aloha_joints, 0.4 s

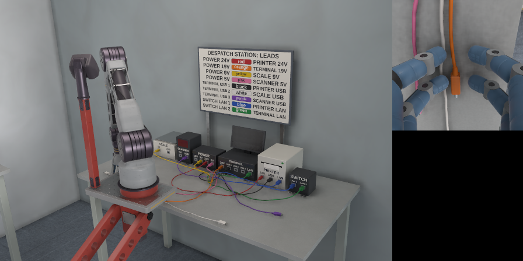R joints -56 36 139 0 5 -118, 466 289 820, 0 0 -100, -99 12 0, 22, tips 19 -19 146, 18 19 146, -18 20 146, -18 -19 146. Torso joints 441. Base. Camera -838 -1025 1661, 80 52 -31, 54 -84 -4
[-0.970, 0.621, 2.434, 0.004, 0.091, -2.058, 0.18, 0.019, -0.019, 0.146, 0.018, 0.019, 0.146, -0.018, 0.020, 0.146, -0.018, -0.019, 0.146, 0.441, 0.000, 0.000, 0.000]

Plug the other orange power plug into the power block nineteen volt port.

[-1.004, 0.625, 2.447, -0.001, 0.075, -2.077, 0.13, 0.019, -0.018, 0.147, 0.018, 0.019, 0.147, -0.018, 0.018, 0.147, -0.018, -0.019, 0.147, 0.441, 0.000, 0.000, 0.000]
